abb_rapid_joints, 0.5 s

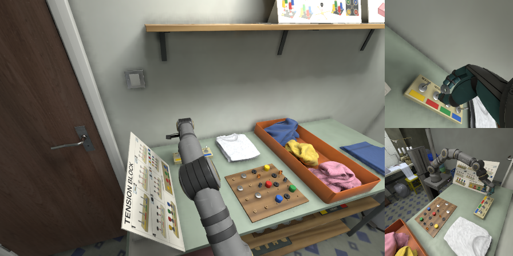R joints -17 49 -29 61 19 39 6, 683 2 925, -1 0 -100, 98 -22 -1, 21, tips 13 22 104, 20 56 105, 5 57 105. Torso joints 490. Base. Camera 26 135 1482, 80 -22 -56, -27 -96 0
MoveAbsJ [-17.2,48.9,-29.5,60.7,18.9,38.9,5.8], vmax, fine, tool0;
g_MoveTo 21.2;
Set_thumb [13.4,22.2,103.9];
Set_index [20.5,55.6,105.1];
Set_middle [5.1,56.5,105.2];
Set_torso [490.3];
Set_base [0.0,0.0,0.0];

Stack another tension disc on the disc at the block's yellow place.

MoveAbsJ [-17.6,56.6,-28.9,52.7,18.8,38.8,9.2], vmax, fine, tool0;
g_MoveTo 6.2;
Set_thumb [14.3,32.3,101.2];
Set_index [19.4,51.0,103.9];
Set_middle [5.0,51.5,103.5];
